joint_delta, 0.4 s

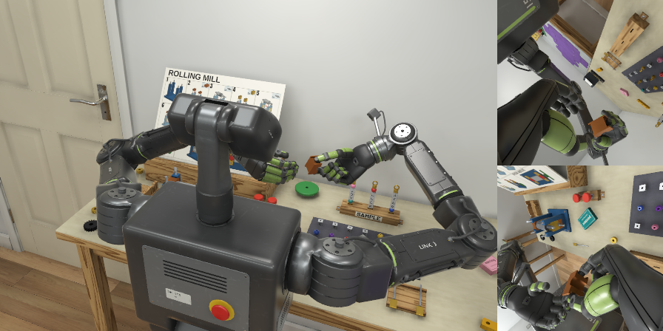R joints 81 51 -64 92 145 -87 86, 392 -108 276, -65 75 12, 24 35 -91, 14, tips 16 27 124, 16 68 125, 6 45 63, -10 43 56, -22 42 51. L joints 78 40 -52 133 95 -50 -94, 342 -46 289, 63 -76 -17, 75 54 39, 40, tips 15 -19 124, 21 -74 125, 4 -75 125, -12 -75 122, -28 -77 109. Torso joints 366. Base. Camera -545 -265 821, 81 29 -51, 35 -94 2

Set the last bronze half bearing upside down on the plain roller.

R482507501527515533518486t502517495i502482495m500500500r500500500l500500500 L499501499501500502499499t500500500i500500500m500500499r500500500l500500500 B500500500
